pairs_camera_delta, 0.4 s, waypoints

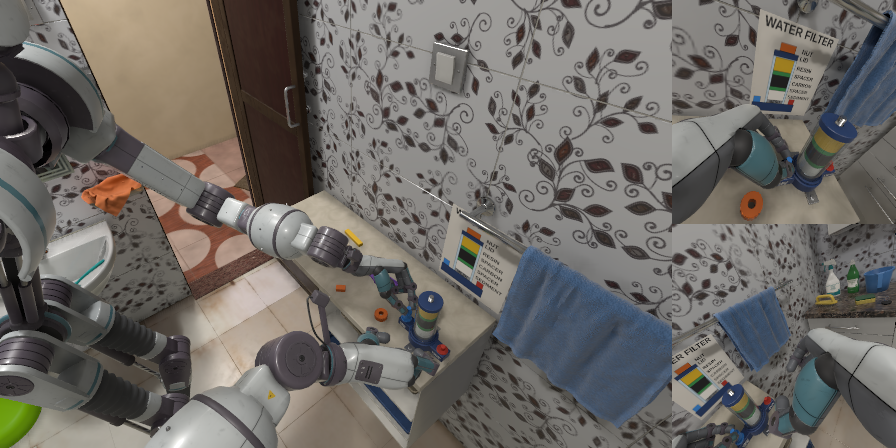R 127 232 712, 42 4 91, 86 31 -41, 29, tips 24 24 134, 24 92 136, 8 54 93. L 177 209 953, 43 90 0, -80 38 -47, 0, tips 25 -47 152, 29 -71 155, 9 -56 78. Base. Camera 1616, -3 -75 -66

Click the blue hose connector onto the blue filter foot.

R: position x=+2 y=+1 z=+1 rotation rx=+0.0 ry=+0.0 rz=+0.1 grip=+1 thumb thumb_x=+0 thumb_y=+0 thumb_z=+0 index index_x=+0 index_y=-1 index_z=+0 middle middle_x=+0 middle_y=+0 middle_z=+0 | L: position x=+1 y=+11 z=+11 rotation rx=+0.3 ry=-0.3 rz=+0.2 grip=+1 thumb thumb_x=+0 thumb_y=-26 thumb_z=-11 index index_x=-1 index_y=+26 index_z=-12 middle middle_x=+0 middle_y=+0 middle_z=+0 | base forward=+0 left=+0 turn_left=+0.0
